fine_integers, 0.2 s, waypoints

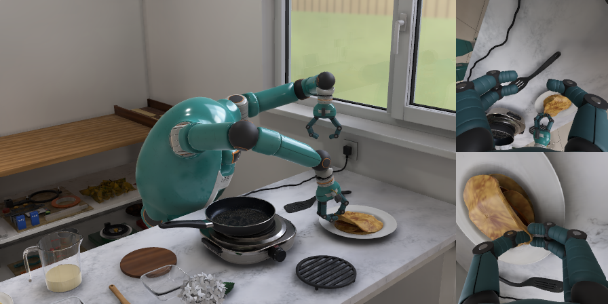R 604 -150 828, 21 19 -96, -70 -66 -28, 0, tips 0 -9 130, 12 2 131, -12 3 132. L 478 198 1002, 1 -7 -100, 100 10 0, 42, tips 0 30 129, 12 -29 131, -12 -29 130. Base. Camera 933 -1848 1662, -37 87 -32, 92 38 -3
60359,-15039,82781,-26386,11407,-1669,0,0,-895,13034,1152,213,13079,-1152,292,13150,47771,19802,100156,20754,22841,-716,4174,0,3022,12899,1151,-2867,13057,-1152,-2859,13028,0,0,0

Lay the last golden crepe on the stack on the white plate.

59422,-14995,82658,-26014,12489,-1749,0,0,-255,12646,1151,-256,12799,-1152,-272,12801,47773,19802,100154,20754,22841,-714,4167,0,3041,12901,1151,-2878,13051,-1152,-2870,13022,1,-2,0
